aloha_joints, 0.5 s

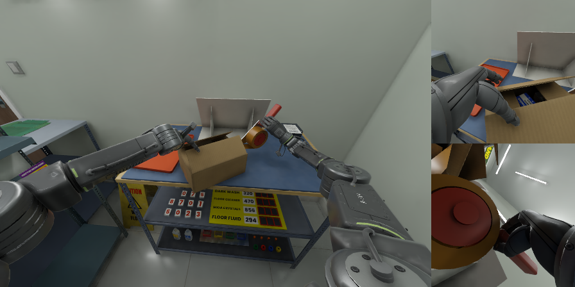R joints 58 64 -71 37 40 67 -3, 625 -581 1043, 99 -14 8, 5 75 66, 16, tips 13 23 104, 18 52 105, 4 52 105, -10 51 102, -23 50 91. L joints 94 1 -92 72 51 -49 107, 622 -196 1036, 13 -64 -75, -99 -10 -8, 81, tips 12 7 103, 18 -90 104, 4 -89 105, -11 -89 103, -23 -85 87. Torso joints 677. Base. Head -28 33. Camera 134 -45 1367, 74 -39 -55, -47 -88 0
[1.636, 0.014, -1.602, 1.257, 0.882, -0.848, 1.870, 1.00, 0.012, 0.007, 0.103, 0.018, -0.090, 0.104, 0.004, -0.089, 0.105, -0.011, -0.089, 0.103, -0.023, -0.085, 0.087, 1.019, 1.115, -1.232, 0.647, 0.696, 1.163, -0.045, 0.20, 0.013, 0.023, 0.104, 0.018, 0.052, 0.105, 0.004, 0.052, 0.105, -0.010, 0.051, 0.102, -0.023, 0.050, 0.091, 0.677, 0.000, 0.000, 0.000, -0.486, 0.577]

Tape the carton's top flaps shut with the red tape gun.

[1.589, -0.008, -1.661, 1.252, 0.808, -0.867, 1.884, 1.00, 0.012, 0.011, 0.102, 0.018, -0.090, 0.104, 0.004, -0.089, 0.105, -0.010, -0.090, 0.103, -0.024, -0.088, 0.086, 1.016, 1.125, -1.234, 0.664, 0.693, 1.163, -0.035, 0.01, 0.014, 0.060, 0.086, 0.017, 0.037, 0.099, 0.004, 0.046, 0.103, -0.010, 0.047, 0.101, -0.023, 0.047, 0.090, 0.677, 0.000, 0.000, 0.000, -0.484, 0.580]
